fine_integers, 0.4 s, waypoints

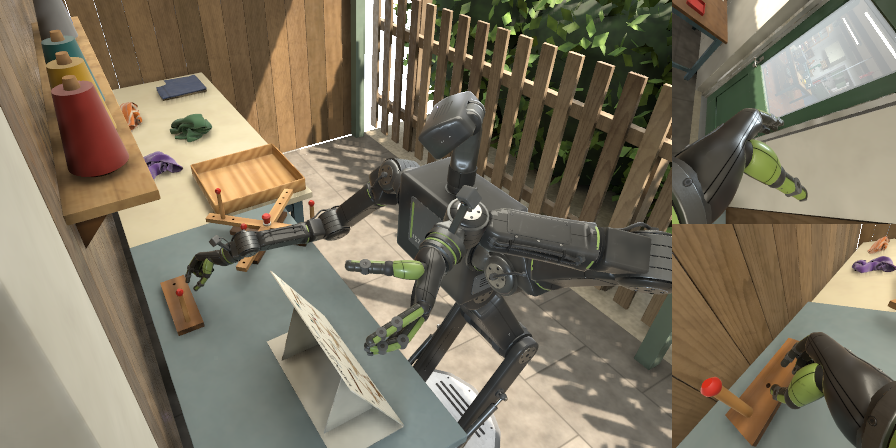R 631 -449 94, 69 21 -69, 28 -96 0, 18, tips 15 24 124, 15 71 125, 7 43 74, -10 40 66, -22 39 59. L 488 334 648, 97 -26 -2, -24 -91 33, 96, tips 15 12 123, 21 -106 124, 4 -106 125, -13 -107 122, -28 -104 102. Base. Camera 736 747 1151, -36 -71 -60, -88 47 -2
63146,-44877,9430,-27611,-3971,-11742,1818,1521,2377,12446,1531,7050,12503,651,4340,7404,-969,4047,6590,-2162,3928,5910,48754,33356,64805,19920,673,18630,9600,1501,1198,12308,2112,-10566,12424,395,-10619,12530,-1256,-10690,12154,-2815,-10438,10221,0,0,0

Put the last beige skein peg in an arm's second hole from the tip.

64392,-39381,5144,-27577,-4083,-11702,1814,1508,2388,12446,1521,7029,12498,644,4364,7357,-975,4015,6555,-2146,3930,5920,48687,33395,64814,19913,671,18634,9600,1500,1195,12310,2112,-10563,12425,395,-10616,12531,-1257,-10692,12153,-2815,-10437,10222,-2,1,-1
